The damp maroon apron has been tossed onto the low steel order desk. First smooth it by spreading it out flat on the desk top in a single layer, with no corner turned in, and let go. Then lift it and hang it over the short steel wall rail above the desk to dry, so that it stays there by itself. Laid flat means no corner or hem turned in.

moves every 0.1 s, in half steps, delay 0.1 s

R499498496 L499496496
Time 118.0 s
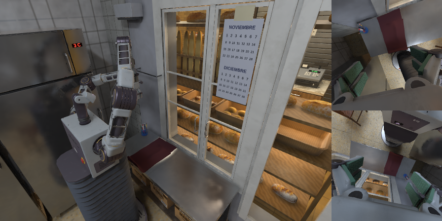C531 R436603509500600499430501572112e448594420 L421676605500600500570500428112e323636591

R498500498500504500500 L500496498
R498506500500508500500e509504507
R499516504500516500500e519508509 L504496503
R499526508500526500500e523510509 L505496505500500500496
R498540516502540500500e530514513 L511496510
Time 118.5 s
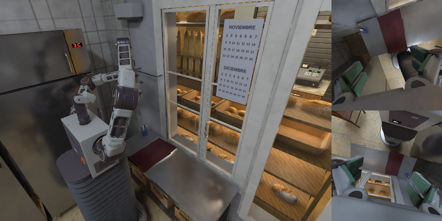C531 R436607510500600499439501579112e450595421 L422676607500600500570500428108e324636591

R495552521502554500496e530514513 L512494514502500500496
R494562525500562502500e519510511 L514492516
R492568527500568500500 L515492518500500500497
R490572529500572500500 L515494520
R489574531502576500497e479490507 L515494520500500500497
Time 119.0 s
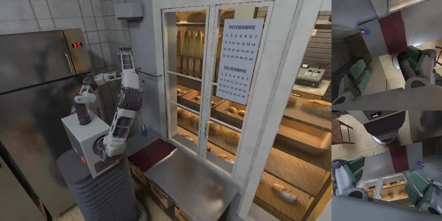C531 R434624518500600499491501600108e453596423 L426675612500600499570500428101e329636590

R491574531502576500500e472488510 L517492523
R491576531502578500500e469488516 L519492523502500498497
R493574531502576500500e486496524 L517492521
R494570529502572500500e513506532 L517494519
R494570529502572502497e517510535 L516494516
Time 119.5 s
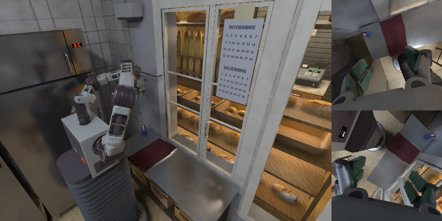C531 R432642526501600500551500586105e447594425 L430674618500600500570500428094e334636590

R494574529502574502500 L516494516
R492574529500574500500e487500536 L512494514502498500496
R490570527500572498500e506508541 L509492509
R488570527502572500497e514512542 L505494507500500500500
R488574525502574500500 L504496503
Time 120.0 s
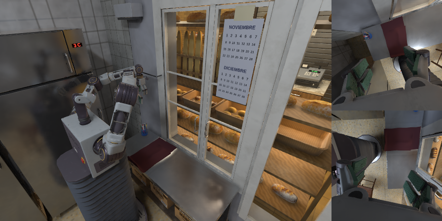C531 R430661535500600499593500537100e448595434 L433674622500600500570500429090e340636589

R486576524502576500500
R485578522502578500500 L501496496
R483576520502576500496
R484574514502572500500e471504544
R484572514502572500500e475506545
